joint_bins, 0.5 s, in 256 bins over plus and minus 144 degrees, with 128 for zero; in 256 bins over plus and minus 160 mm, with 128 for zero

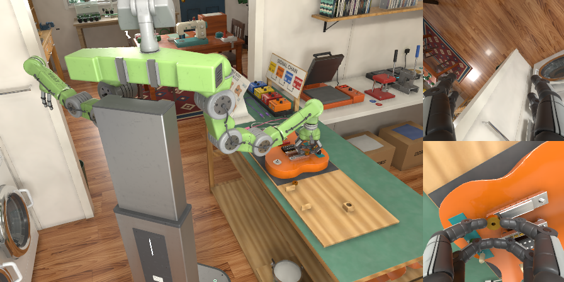R joints 41 13 40 57 138 133 -12, 486 -509 81, 13 3 -99, -25 97 0, 19, tips 19 -17 131, 18 18 131, -18 5 129, -18 -5 130. L joints 77 38 43 42 162 125 62, 331 791 305, 49 23 -84, -87 19 -45, 126, tips 18 74 147, 18 -74 147, -18 -74 147, -18 74 147. Torso joints 794. Base. Camera -884 -552 966, 79 31 -52, 33 -94 -5

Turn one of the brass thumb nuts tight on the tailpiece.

126 130 122 134 121 128 180 7 128 128 128 128 128 128 128 128 128 128 128 128 128 128 128 128 128 128 128 255 128 128 128 128 128 128 128 128 128 128 128 128 128 128 128 128
